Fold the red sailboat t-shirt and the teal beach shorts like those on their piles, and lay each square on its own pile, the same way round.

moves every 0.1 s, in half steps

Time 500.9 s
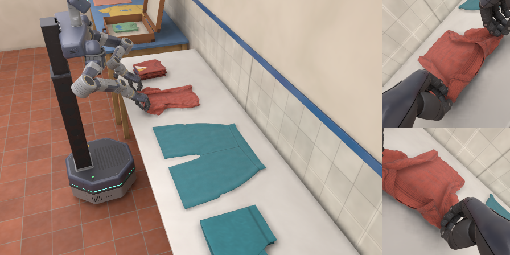C538 R424799680508600504592491537000t516544621i521558624m504557624r487555622l472557609e367713604 L407799730509600500400509501000t516455622i521442625m504445624r488448621l473446609e380753809

R486524497e501518498 L486522497
R491512501500502500500e504508500 L492512499
R496502500
hold
hold
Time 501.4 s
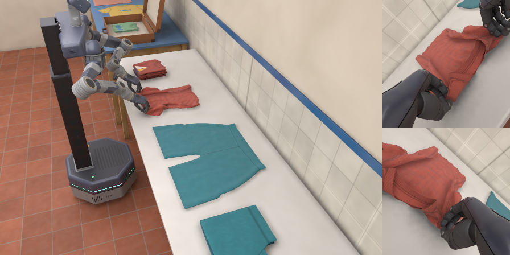C538 R423801679508600503593491536000t516544621i521558624m504557624r487555622l472557609e367716604 L406801730509600500400509501000t516455622i521442625m504445624r488448621l473446609e380754809

hold
hold
R500498500
hold
L497500501
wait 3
R497500501
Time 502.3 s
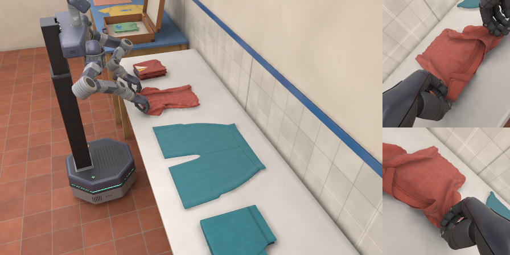C538 R423801679508600503593491536000t516544621i521558624m504557624r487555622l472557609e367715604 L406801730509600500400509501000t516455622i521442625m504445624r488448621l473446609e380755809

Rm500498500e511492500 L496500500t501495499i500507498m501501500r500498500l499498500
R496500500t500503499i500495499m500499500r500501500l500501500 Lt500504501i500502499m500497501r500495500l499494500
R496500500t500493502i500501500m500504501r500506500l500506500e512492502 L496502500t499511502i500497500m500494501r500491500l500491500
R496502499t499487503i500504501m500506501r500508500l500507500 L496502500t499514502i500495500m500492501r500491500l500492500
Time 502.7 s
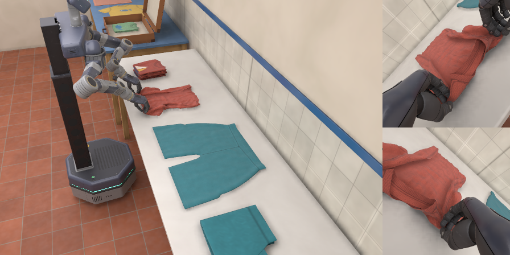C538 R423801679508600503593491536002t516541622i521558624m504559624r487558622l472560609e369714604 L405801730509600500400509501006t515462623i521441625m504441625r487441621l472439609e380755809

R496502499t499486503i500506501m500506501r500507500l500507500 L494500500t500510501i500496500m500496500r500495500
R496500500t500489502i500507501m500506501r500506500l500507500 L494500500t500508501i500494500m500495500r500494500l500494500
R496496500t500495500i500504500m500503500l500504500 L496498500t500504500i500497500m500497500r500497500l500496500
R497482501t500496500i500503500m500503500r500504500l500504500 L494486500500504500500t500504500i500496500m500496500r500496500l500496500
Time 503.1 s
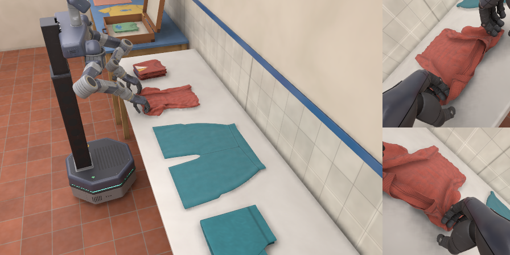C538 R423801679508600503593491536022t515528624i521565625m504565625r487566622l472568609e368714604 L404801730509600500400509502021t515472624i521435625m504435625r487435621l472433609e379755809

R499466502499500502500i500503500m500502500 L492472499501508503500t500503500i500497500m500497500r500497500l500497500
R501458503t500497500i500503500m500503500r500503500l500503500 L492462499501508503500m500497500r500497500
R503458503499498502500t500497500i500503500m500503500r500503500l500503500 L492460499499508502500t500503500i500497500m500497500r500497500l500497500
R505462504499496502500 L494462500499510502500
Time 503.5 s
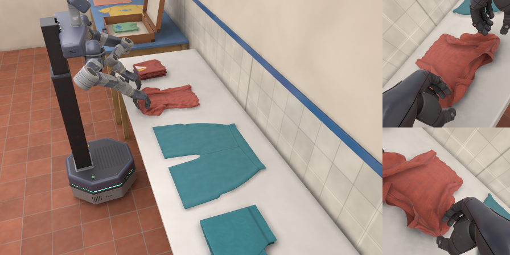C538 R424793679507600503593493537029t515525624i521569625m504569625r487570622l472571609e371703606 L403793729507600500401507508028t515475624i521432625m504431625r487431621l472429609e381752809

R507470505499496502500 L494468500501510503500
R502482505e497488503 L496482500501506503500e507486503
R499494502e481518493
R500498500e482522491 L498498499i500499500m500499500r500499500l500499500
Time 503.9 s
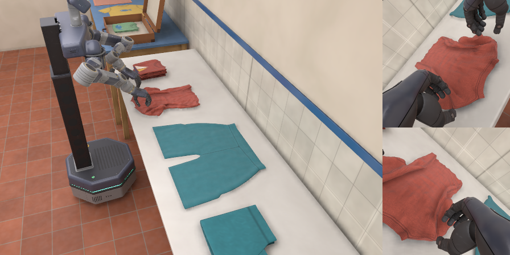C538 R425790680506600503592494538030t515524624i521570625m504569625r487570622l472572609e371699607 L403790729505600500401505512030t515476624i521431625m504431625r487430621l472428609e382750810

R515490506498494499500e507502498 L498494499500508500500
R527482513497490501500e529482507 L502490501499514502500t500501500
R521486512e522492504 L502492501499510502500
R507494505500498500500e493516495
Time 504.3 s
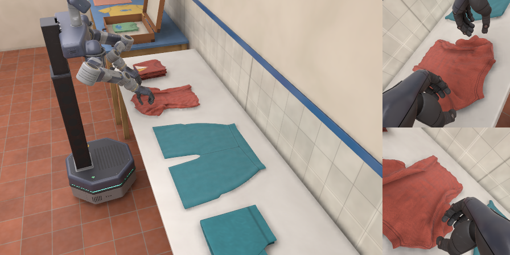C538 R429787681505600502590495543030t515524624i521570625m504570625r487570622l472572609e374698607 L403789729504600499402504519032t515477624i521430625m504430625r487429621l472428609e381748812

R502498501501498498500e488524493 L498498499500502500500l500499500
R522492511500494500500e528496504 L501494496500510500500
R543486521499490502500e560478517 L508490497500516500500
R536488518e538496508 L509494499
